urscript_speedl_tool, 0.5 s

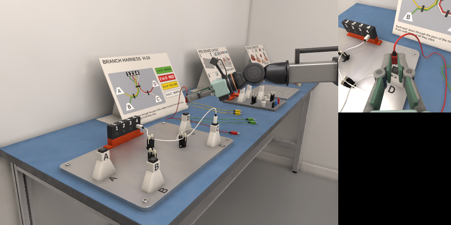R 86 235 961, -89 41 18, 20 -1 98, 10. Base. Camera 383, 1 29 96, 100 -2 0

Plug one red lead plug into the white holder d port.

speedl(in_tool([-0.016, 0.000, 0.008, -0.01, 0.00, 0.00]), a=5)
rq_move(255)
set_base([0.000, 0.000, 0.000])
